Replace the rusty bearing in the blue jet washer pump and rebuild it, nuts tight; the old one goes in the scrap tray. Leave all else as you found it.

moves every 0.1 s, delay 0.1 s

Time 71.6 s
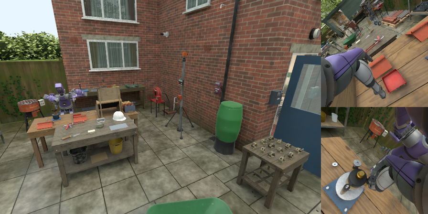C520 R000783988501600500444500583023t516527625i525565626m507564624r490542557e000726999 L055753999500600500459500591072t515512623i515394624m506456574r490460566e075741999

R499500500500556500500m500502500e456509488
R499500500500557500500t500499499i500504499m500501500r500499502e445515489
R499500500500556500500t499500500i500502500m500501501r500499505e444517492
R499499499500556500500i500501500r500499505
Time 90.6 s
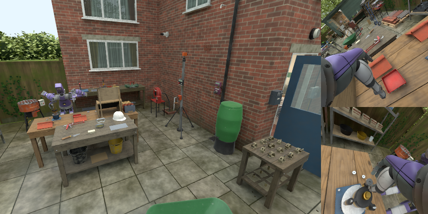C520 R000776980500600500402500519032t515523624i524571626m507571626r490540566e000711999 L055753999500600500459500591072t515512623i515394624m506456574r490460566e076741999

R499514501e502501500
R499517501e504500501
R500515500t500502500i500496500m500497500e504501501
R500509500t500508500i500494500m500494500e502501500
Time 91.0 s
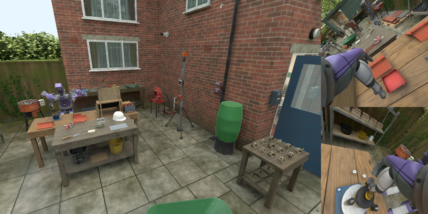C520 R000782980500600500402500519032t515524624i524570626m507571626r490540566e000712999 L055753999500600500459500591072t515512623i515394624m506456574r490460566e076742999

R500503500500496500500t500504501i500494500e500499501
R500501500500478500500t500500501i500494500m500494500e495493503
R500500500500459500500t500501500i500499500m500499500e484494501
R500500501500449500500t499506498i499497499m500498499r500500499e474498497
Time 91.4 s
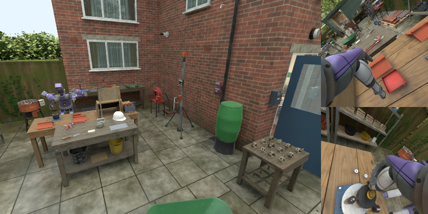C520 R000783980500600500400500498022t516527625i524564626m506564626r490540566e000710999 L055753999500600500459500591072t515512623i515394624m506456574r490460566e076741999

R500500501500447500500t500514496i499495498m500496498r500500497e466505493
R500499500500448500500t501517495i499492497m499493497e460511491
R500499500500448500500t500515495i499491497r500500497e455516491
R500499500500447499500t500516495i499490497m500492497r500500497e451521493
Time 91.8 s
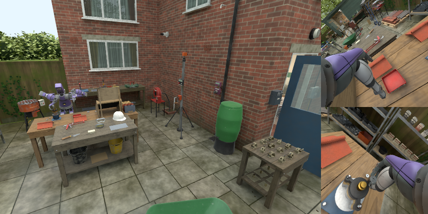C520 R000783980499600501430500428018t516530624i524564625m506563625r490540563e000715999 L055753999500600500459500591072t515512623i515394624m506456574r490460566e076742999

R500499500500449499500e449528494
R500499500500448500500r500500497e446534497
R500499500500447500500t500511497i499493498m500494498
R500499500500447500500t500504499i499498499m500498499r500500501
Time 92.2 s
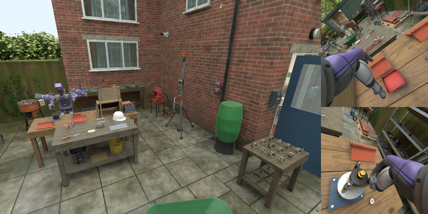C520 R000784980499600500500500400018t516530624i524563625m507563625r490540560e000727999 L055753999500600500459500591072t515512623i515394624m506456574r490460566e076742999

R500499500500455500500t501500500i500501500m499500500e461517512
R500499501500491500500t501499500i500502500m500501500
R501500501500530500500t500499500i500502500m500502500e524488492
R502500500500549500500t500498500i500502500m500502500
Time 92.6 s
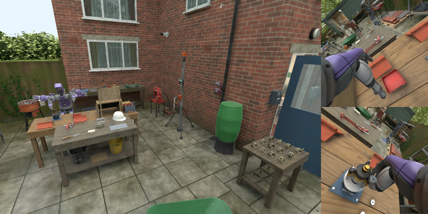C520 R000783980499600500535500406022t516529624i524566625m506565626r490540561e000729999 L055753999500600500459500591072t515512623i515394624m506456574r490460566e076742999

R500500499500554500500t500497500i500503500m500502499e551481489
R499500500500554500500i500502500m500502499
R499500500499553501500
R500501500500553502500t499499500m500501500r500500502e547489498
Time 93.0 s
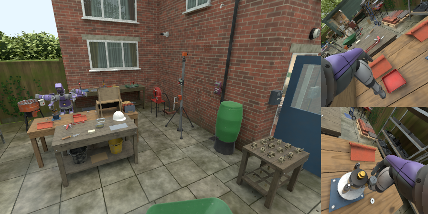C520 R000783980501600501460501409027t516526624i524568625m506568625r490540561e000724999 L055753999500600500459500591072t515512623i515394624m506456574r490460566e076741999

R500501500500553501500t499503500i499497500m500498501r500500505e544485503
R500499500500553501500t499505500i499495500m500496501e539484507
R500499500500551501500e534486508
R500499500500542501500t500499500i500495500m500495500
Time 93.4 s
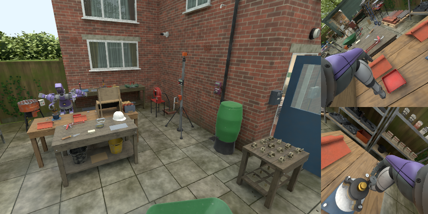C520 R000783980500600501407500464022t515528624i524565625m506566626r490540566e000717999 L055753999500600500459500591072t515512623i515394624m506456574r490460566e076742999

R500500500500534500500t501504499i500498499m500498499e515501501
R499502501500529500500t502510497i499495498m500496498r500500498e517490508
R500500500t502517495i499495498m500495497r500500497e519476517
R500499500500485500500t503514497m500497499e506478514
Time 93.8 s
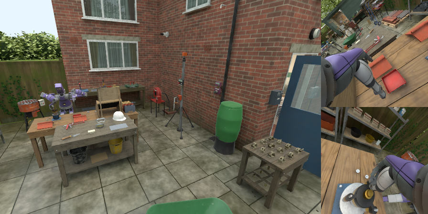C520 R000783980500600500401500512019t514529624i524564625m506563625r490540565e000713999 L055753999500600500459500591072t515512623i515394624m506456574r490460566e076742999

R499499500500459500500t503512497r500500497
R499499499500448500500i499493498r500500497e472498497
R499500499500448500500t502513496m500496498e463508491
R500500499500447500500t502515496i499492498m500495498r500500497e458513490
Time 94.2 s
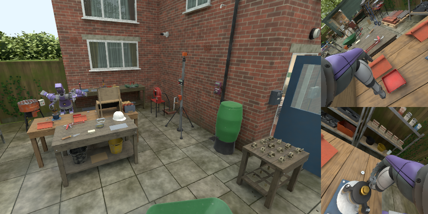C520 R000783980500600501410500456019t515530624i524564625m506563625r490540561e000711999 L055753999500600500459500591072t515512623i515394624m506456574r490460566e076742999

R500499499500447500500t502516495i499492498e454519490
R501499499500447499500r500501497e449525492
R501500499500448499500i498491497e447532494
R501500500500447499500
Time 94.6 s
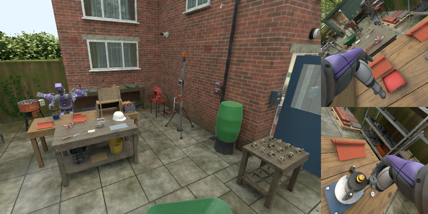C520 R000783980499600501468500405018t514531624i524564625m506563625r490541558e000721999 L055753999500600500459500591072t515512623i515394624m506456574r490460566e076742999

R501500500500448499500t502509498i499495499m500497499
R501499500500448500500t500502500i500499500m500499500r500500501
R501499500500456500500t500499500i501501500m500501500
R501500500500475499500t500499500i501501500m500501500
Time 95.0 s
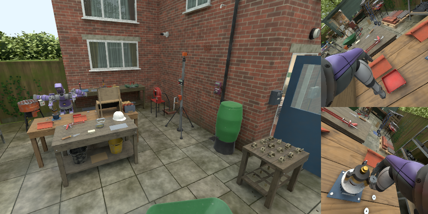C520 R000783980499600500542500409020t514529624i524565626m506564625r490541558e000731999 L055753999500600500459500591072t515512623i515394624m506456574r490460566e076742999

Rt501498500i500502500m500502500
R501500501500499500500t501498500i500503500m500503500
hold
Rm500502500
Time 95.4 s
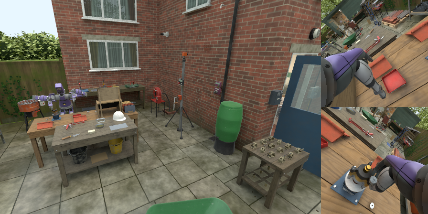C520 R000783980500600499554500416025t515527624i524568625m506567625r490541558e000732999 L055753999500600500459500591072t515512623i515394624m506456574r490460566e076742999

R499501500500509500500t500499500r500499504
R500501500501528500500t500499500m500501500r500499505
R500500500501545501500m500501500r500499506e539481488
R501500499500553501500t500499500r500500504
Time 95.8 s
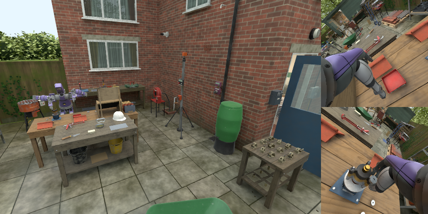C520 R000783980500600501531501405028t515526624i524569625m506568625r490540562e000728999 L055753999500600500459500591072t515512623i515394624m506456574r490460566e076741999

R500499499499554501500e552483489
R500500500499554500500
R500500500499554501500r500500501e548492494
R500500500500553501500e546487500
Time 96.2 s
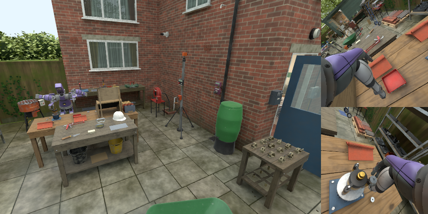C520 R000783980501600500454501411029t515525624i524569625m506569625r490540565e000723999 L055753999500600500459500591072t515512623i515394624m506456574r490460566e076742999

R500500500500552501500t500505500i499495500m500495500e542484505
R500499500500552501500e537487506
R500499500500549501500t500505500i500495500m500495500e531489507
R500499500500538500500t501502500i500499500m500499500
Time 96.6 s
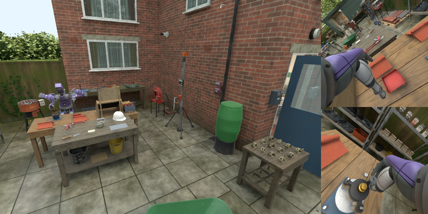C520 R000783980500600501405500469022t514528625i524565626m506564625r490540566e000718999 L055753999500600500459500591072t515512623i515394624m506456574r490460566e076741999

R500500500500531500500t502508498i499497499m500497499r500500499e513500502
R500501501500527500500t502514496i499493498m500494497r500500497e519485511
R500500500500509500500t503515495e517473518
R500499499500479500500t503516495i499492498m500495498r500500497
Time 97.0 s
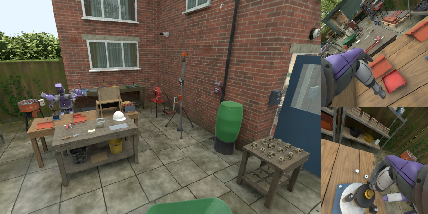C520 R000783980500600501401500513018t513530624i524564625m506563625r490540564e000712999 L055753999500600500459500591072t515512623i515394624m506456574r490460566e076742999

R499500499500456500500t503512496i499493497m500496498r500500497e482492502
R499500499500447500500t502510498i499493498e469500496
R499499499500446499500t503512497r500500497e461508492
R500499499500446499500t503515496i498493498r500500497e456515490
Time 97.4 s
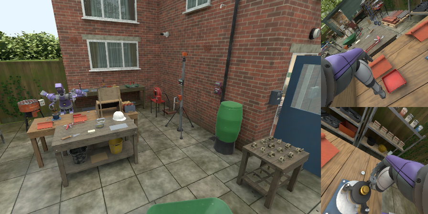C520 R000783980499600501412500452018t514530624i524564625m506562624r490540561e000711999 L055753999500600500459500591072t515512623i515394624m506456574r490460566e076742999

R501500499500448500500t503516495i498492497m500495498e453520490
R501500500500448500500t503517495i498490497m500494498r500501498e452526492
R501500500500448499500r500501498e448530496
R501499500500448499500e447535500
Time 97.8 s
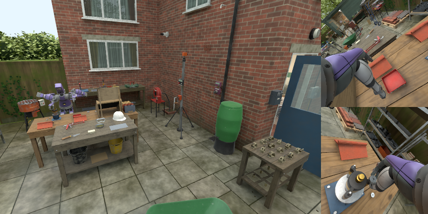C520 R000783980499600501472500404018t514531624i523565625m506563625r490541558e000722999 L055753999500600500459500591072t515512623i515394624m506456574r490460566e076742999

R501499500500447499500t502508498i500495499m500496499
R501500500500447500500t500499500i500499500m500499500r500499501
R502500500499471500500i500501500m500501500
R502500501500513500500t500499500i500502500m500501500e510492497
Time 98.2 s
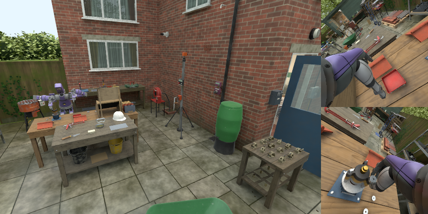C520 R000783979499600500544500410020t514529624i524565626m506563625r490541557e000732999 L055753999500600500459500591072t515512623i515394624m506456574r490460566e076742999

R502500501501542500500t500499500i500502500m500502500
R501500500500553500500t501498500i500503500m500502499
R500501500500555500500t501498500i500501500m500502499e552485489
R499500500500555501500
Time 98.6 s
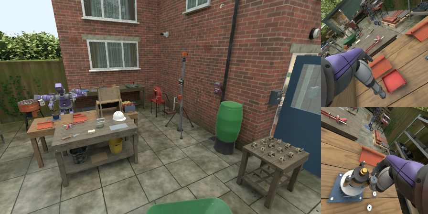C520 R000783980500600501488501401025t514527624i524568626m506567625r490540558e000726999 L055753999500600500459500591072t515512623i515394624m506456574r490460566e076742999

R499500500500553502500e548489496
R500501500500553502500t500499500r500500503e546483502
R500499500499554501500t501505500i500495500m500497501r500500508e542481506
R500499500499554501500r500500508e537484508
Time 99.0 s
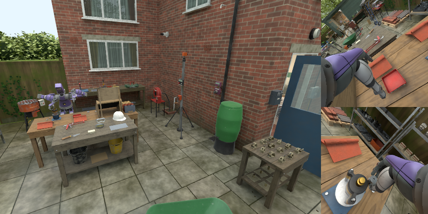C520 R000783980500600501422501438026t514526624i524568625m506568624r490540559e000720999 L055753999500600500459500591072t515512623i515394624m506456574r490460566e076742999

R499499500500548501500i500494500m500496501
R500499500500538501500t501500500i500498500
R499501500500530501500t501507498i499496498m500497498r500500499e516495504
R500501501500526500500t502513496i499494497m500496497r500500497e523473518
